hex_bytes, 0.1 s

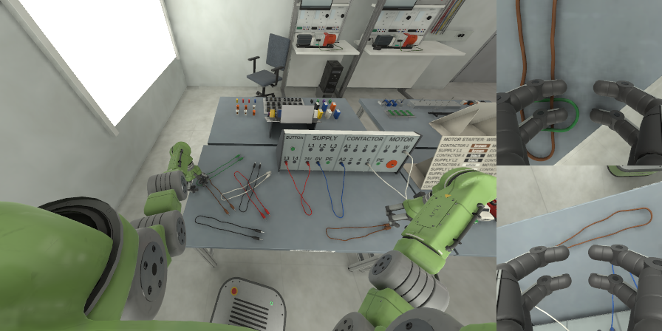R 556 605 228, 0 100 0, -97 0 25, 19, tips 18 -18 131, 18 18 131, -18 18 130, -18 -17 131. L -278 802 506, 17 97 -17, -72 0 -69, 27, tips 18 22 131, 18 -21 130, -18 -21 130, -18 21 131. Base. Head 14 50. Camera 1655, 0 77 64, 100 0 0

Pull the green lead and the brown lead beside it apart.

8037FB801800800800D948008008008008008008008008008008008008037FE808800800800E0A8008008008007F28078007F280780080D806800800800800800
